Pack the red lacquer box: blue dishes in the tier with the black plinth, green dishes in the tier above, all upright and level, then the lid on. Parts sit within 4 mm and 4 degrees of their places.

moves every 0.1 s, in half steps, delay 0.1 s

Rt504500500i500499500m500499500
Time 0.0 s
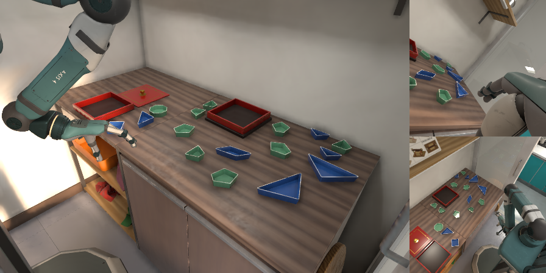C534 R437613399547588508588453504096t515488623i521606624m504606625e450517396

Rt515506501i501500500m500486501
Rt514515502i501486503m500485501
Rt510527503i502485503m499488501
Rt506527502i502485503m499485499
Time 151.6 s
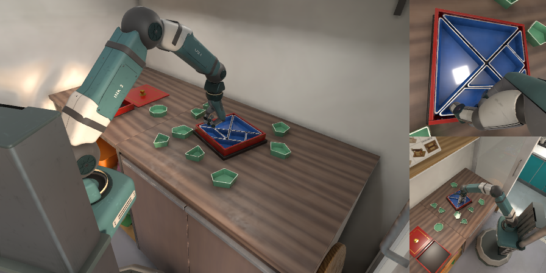C534 R501641480441580511579560486000t549542619i520538611m505540564e461535417

R398494543500478500500t500499500i500503504
R379500553500472500500i500503504
R373498556500470500500i500503504
R375498555500470500500i500504503
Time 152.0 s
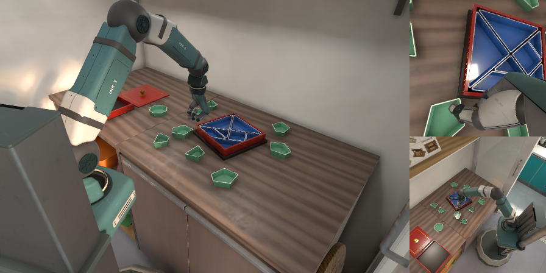C534 R482639488440580502580560498000t550541620i520542616m505540564e452532419

R373500556500470500500i501505504
R373502556500470500500
R373500556500470500500i500504503
R372500558500470500500t500499501i500504503
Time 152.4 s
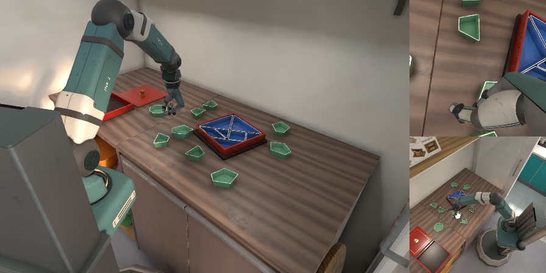C534 R459639497441580491579560513000t550541620i521547621m505540564e441533425

R372500558500472500500i500504503
R373500556500472500500i501504502
R373500556500474500500
R372500558500474500500
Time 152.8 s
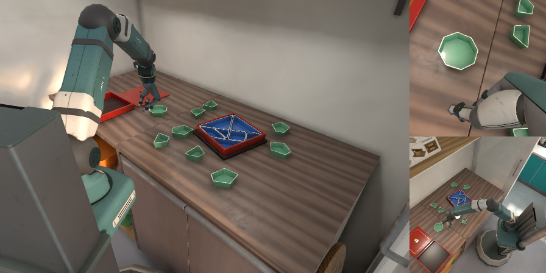C534 R430639510445580476574560531000t550540621i521553625m505540564e430538432

R375500558500476500500
R383502554503478500500
R399506544503482500500
R439520527
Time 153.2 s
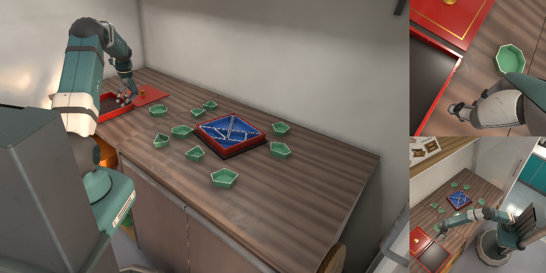C534 R404639521450580467567560543000t550540621i522554625m505540564e418547440

R474532512500496500500
R497524503
hold
hold
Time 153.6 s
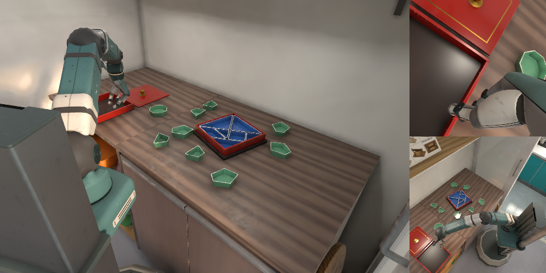C534 R395644525451580464564560547000t550539621i522554625m505540564e414554444

hold
hold
R500500500
R500508500
R500522500
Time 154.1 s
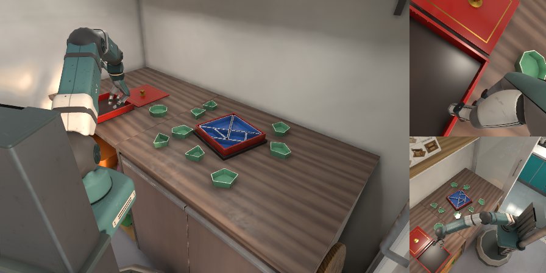C534 R395644525451580465565560547000t550539621i522554625m505540564e414553444

R500532500
R500536500
R500536500
R501534498
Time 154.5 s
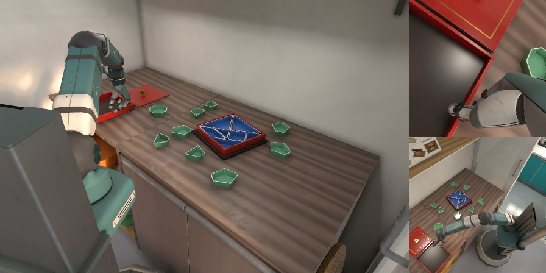C534 R395650525451580464565560547000t550539621i522554625m505540564e414556445

R500524500
hold
hold
hold
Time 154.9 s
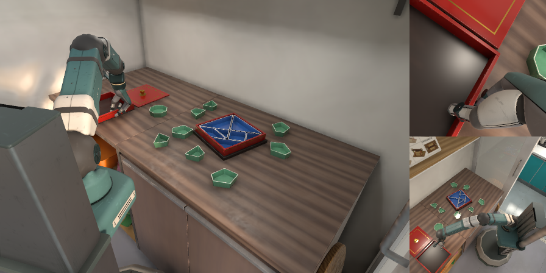C534 R395654525451580464565560547000t550539621i522554625m505540564e414558446

hold
Rt485517495i499498499
hold
Rt486516493
Rt486517491i500498499
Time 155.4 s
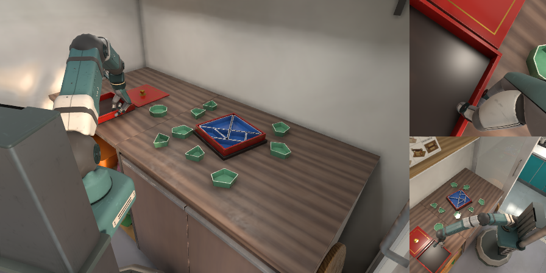C534 R395654525451580465565560547000t540550618i520554625m505540564e414558446

Rt485519489i501495498
Rt486521488i501493497
Rt487520489i501489496
Rt487519489
